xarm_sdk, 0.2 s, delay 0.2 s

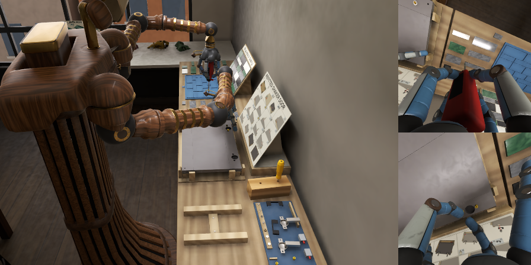R 629 338 138, 0 0 -100, 98 19 0, 13, tips 0 -16 163, 146 0 158, 0 16 162, -146 0 158. L 619 644 281, -2 -1 -100, -83 56 1, 35, tips 0 29 177, 30 -3 177, 2 -26 177, -26 -2 176. Base. Camera 181 -1121 1097, 17 80 -57, 98 -21 -1
right.set_servo_cartesian([629.1, 338.1, 137.5, -180.0, 0.1, 100.9])
right.set_gripper_position(57)
right.move_thumb(0.0, -16.4, 162.7)
right.move_index(145.8, 0.0, 157.7)
right.move_middle(0.0, 16.4, 162.5)
right.move_ring(-145.6, 0.0, 157.5)
left.set_servo_cartesian([619.4, 644.1, 281.1, 179.4, -0.8, -124.4])
left.set_gripper_position(154)
left.move_thumb(0.0, 28.7, 176.7)
left.move_index(29.9, -3.1, 176.9)
left.move_middle(1.8, -26.3, 176.6)
left.move_ring(-25.5, -2.4, 176.1)
base.move(0.0, 0.0, 0.0)

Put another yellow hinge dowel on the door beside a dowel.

right.set_servo_cartesian([629.1, 337.9, 137.6, -180.0, 0.0, 100.9])
right.set_gripper_position(0)
right.move_thumb(0.0, 15.3, 166.1)
right.move_index(74.5, 4.0, 190.9)
right.move_middle(-1.0, 29.6, 185.0)
right.move_ring(-74.5, 2.0, 191.4)
left.set_servo_cartesian([619.1, 644.4, 282.1, 179.4, -0.8, -124.4])
left.set_gripper_position(90)
left.move_thumb(-1.0, 4.8, 161.9)
left.move_index(-5.0, -3.8, 156.0)
left.move_middle(3.8, 8.6, 153.6)
left.move_ring(9.2, -2.4, 153.2)
base.move(-0.1, 0.1, 0.0)
